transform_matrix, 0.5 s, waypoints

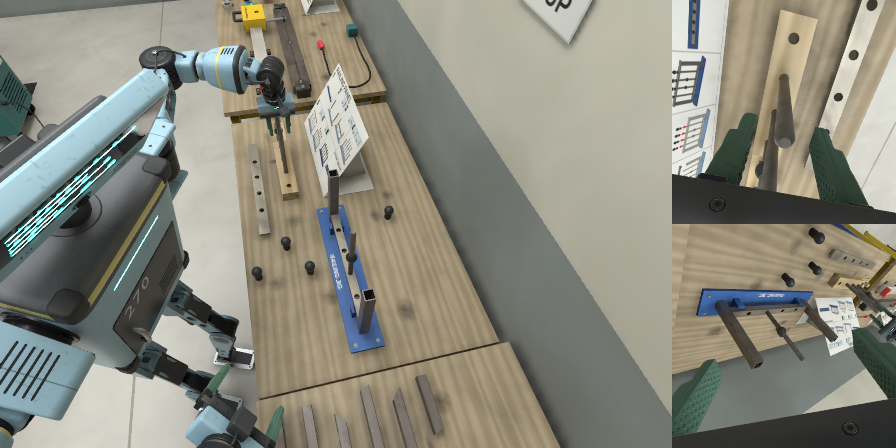R 409 -192 382, -3 76 -65, -85 33 42, 110. L 204 619 242, 1 -1 -100, -91 -41 0, 46. Base. Camera 578 -290 1088, -11 56 -82, 98 20 0
right matrix: -0.530 -0.847 -0.028 0.409 -0.560 0.326 0.762 -0.192 -0.637 0.419 -0.647 0.382; gripper: 0.110
left matrix: 0.413 -0.911 0.007 0.204 -0.911 -0.413 -0.010 0.619 0.012 -0.002 -1.000 0.242; gripper: 0.046
base: 0.000 0.000 0.000

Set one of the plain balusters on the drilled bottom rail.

right matrix: -0.529 -0.848 -0.027 0.409 -0.560 0.325 0.762 -0.192 -0.638 0.418 -0.647 0.381
left matrix: 0.412 -0.911 0.007 0.204 -0.911 -0.413 -0.010 0.618 0.012 -0.003 -1.000 0.214
